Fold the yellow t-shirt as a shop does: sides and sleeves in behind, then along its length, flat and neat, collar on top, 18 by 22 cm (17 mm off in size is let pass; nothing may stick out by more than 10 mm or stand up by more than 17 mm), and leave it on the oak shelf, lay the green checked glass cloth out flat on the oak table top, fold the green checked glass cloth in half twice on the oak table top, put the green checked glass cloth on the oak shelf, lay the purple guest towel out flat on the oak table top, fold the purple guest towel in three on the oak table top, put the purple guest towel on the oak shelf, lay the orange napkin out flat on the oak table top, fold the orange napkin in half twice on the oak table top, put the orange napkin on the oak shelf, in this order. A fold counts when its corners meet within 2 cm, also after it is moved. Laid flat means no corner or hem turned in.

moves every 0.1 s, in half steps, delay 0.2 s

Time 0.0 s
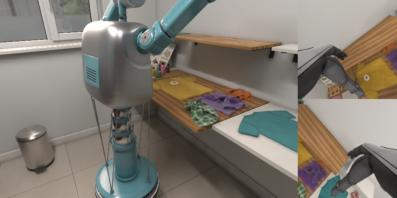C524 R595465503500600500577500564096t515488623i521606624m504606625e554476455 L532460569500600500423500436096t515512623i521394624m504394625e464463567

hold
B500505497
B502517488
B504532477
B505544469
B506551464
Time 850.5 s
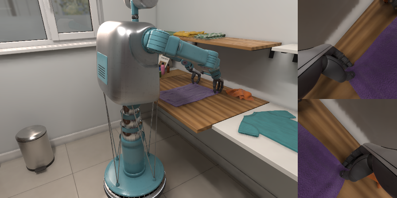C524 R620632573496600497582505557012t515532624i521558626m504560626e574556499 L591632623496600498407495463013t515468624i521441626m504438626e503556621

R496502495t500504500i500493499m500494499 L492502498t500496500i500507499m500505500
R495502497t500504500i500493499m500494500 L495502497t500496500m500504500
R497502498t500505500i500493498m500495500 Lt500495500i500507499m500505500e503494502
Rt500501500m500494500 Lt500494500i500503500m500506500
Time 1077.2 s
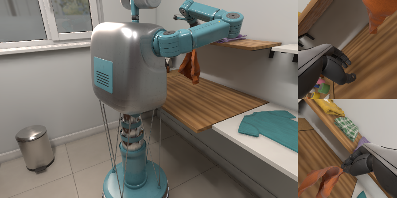C524 R568538555506600506576491564000t514546624i522549625m504547624e590512480 L520596594516598507411517458029t515475624i521431625m504431625e426571609

B493535453
R503500499 B495524467
Rt506534480 B498512483
hold
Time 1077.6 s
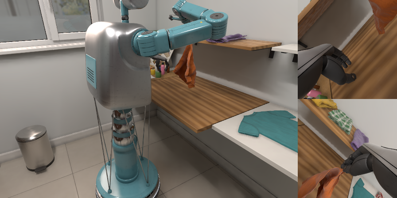C524 R563538549507600504586491550000t514546624i522550625m504547624e571512471 L522596595517598505405517473029t515475624i521431625m504431625e432571627

hold
hold
hold
hold
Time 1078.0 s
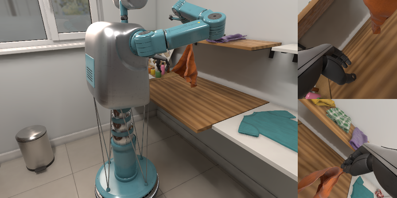C524 R563538548507600504587492549000t514546624i522550625m504547624e568512470 L523596595517598504405517475029t515475624i521431625m504431625e434571630

hold
hold
hold
hold
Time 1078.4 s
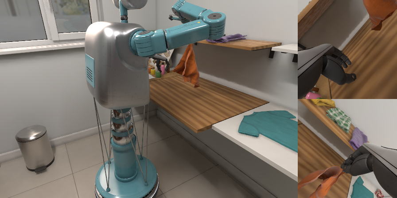C524 R563538548507600504587492549000t514546624i522550625m504547624e568512470 L522596595517598504405517475029t515475624i521431625m504431625e434571630

hold
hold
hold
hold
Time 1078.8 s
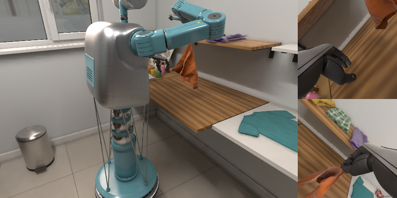C524 R563538548507600504587492549000t514546624i522550625m504547624e568512470 L522596595517598504405517475029t515475624i521431625m504431625e434571630

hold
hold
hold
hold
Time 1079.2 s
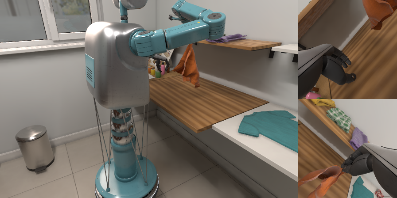C524 R563538548507600504587492549000t514546624i522550625m504547624e568512470 L522596595517598504405517475029t515475624i521431625m504431625e434571630

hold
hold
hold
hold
